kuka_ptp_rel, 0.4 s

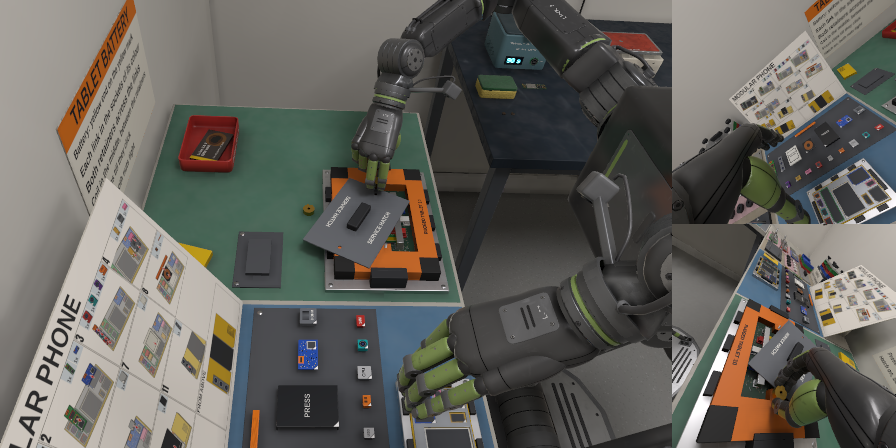R joints 121 64 -128 112 121 -44 -38, 424 -213 41, 0 0 -100, 36 93 0, 13, tips 15 32 124, 24 60 125, 6 59 125, -10 40 57, -22 41 51. L joints 114 70 -73 118 88 -96 47, 408 296 248, 0 0 -100, -100 0 0, 96, tips 15 12 123, 21 -106 124, 4 -106 125, -13 -107 122, -28 -104 102. Torso joints 337. Base. Camera 575 534 710, -7 -68 -73, -100 3 7

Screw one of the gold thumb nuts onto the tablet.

R: PTP_REL {A1 7.33, A2 1.00, A3 -6.70, A4 11.04, A5 -33.49, A6 4.82, A7 54.15}
R: GRIP(0.0)
R: SET_thumb({thumb_x 0.0, thumb_y 2.0, thumb_z -1.0})
R: SET_index({index_x -0.1, index_y -1.0, index_z -0.1})
R: SET_middle({middle_x -0.7, middle_y -1.0, middle_z -0.9})
R: SET_ring({ring_x -0.4, ring_y 1.3, ring_z -0.9})
L: PTP_REL {A1 0.11, A2 -0.08, A3 0.06, A4 -0.11, A5 0.08, A6 -0.13, A7 -0.03}
SET_torso({t1 -0.9})
